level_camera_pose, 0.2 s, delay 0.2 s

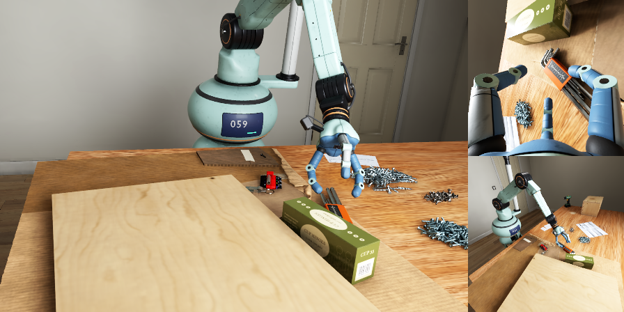R 239 324 805, -4 63 -77, 0 77 63, 77, tips 0 -43 146, 39 27 147, -40 29 147. Camera 1185, 2 32 95, 100 -5 0
R560581451496563423500577563077t500500500i500500500m500500500

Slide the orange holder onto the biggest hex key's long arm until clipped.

R560563462495564423500577564070i498495500m503493499
